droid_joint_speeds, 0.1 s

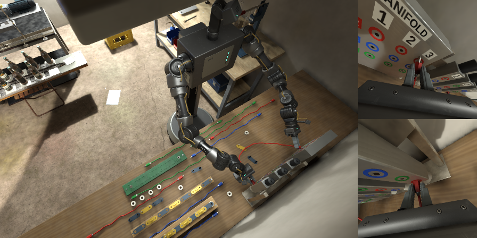R joints 52 18 -38 58 -43 -29 89, 777 -166 967, 64 38 -67, -1 -87 -50, 16. L joints 47 26 -45 83 -20 -41 93, 769 172 1056, 86 -25 -44, 0 -87 50, 14. Torso joints 851. Base. Camera 715 -665 2145, -39 27 -88, 54 84 1

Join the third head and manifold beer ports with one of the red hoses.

[-0.01, 0.03, 0.01, 0.01, -0.02, 0.01, 0.00, 1.00, 0.01, 0.00, -0.01, -0.01, -0.03, 0.01, -0.02, 1.00, 0.000, 0.000, 0.000, 0.00]
